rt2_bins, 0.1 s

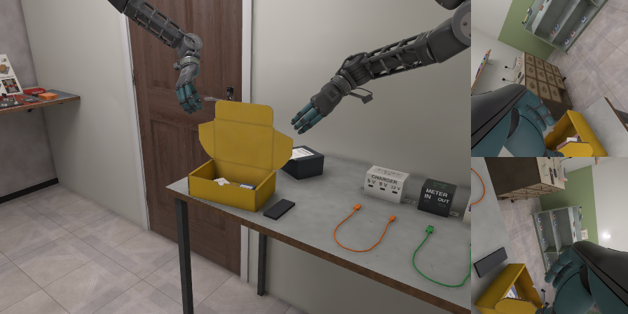R 133 -117 233, 0 67 -74, -100 -1 -1, 40, tips 15 20 124, 21 75 125, 4 74 125, -12 75 122. L 136 260 244, 4 -44 -90, 100 4 2, 40, tips 15 -19 125, 21 -74 125, 4 -74 125, -13 -75 122. Base. Camera -846 -398 539, 82 42 -37, 46 -89 0

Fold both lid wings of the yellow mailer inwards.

0 128 128 128 128 128 128 149 128 128 128 128 128 128 128 128 128 128 128 128 128 129 128 126 129 127 149 128 128 128 128 128 128 128 128 128 128 128 128 128 128 128
